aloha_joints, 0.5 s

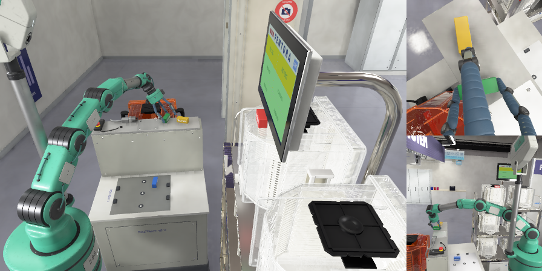R joints -78 55 12 39 -33 77 68, 398 941 33, 52 -12 -85, 23 -93 27, 92. Torso joints 272. Camera 696 -787 988, -3 84 -54, 100 3 -1
[-1.354, 0.957, 0.203, 0.682, -0.578, 1.342, 1.189, 0.72, 0.272]

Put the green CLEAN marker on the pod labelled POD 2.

[-1.340, 0.845, 0.230, 0.770, -0.579, 1.334, 1.179, 0.65, 0.272]
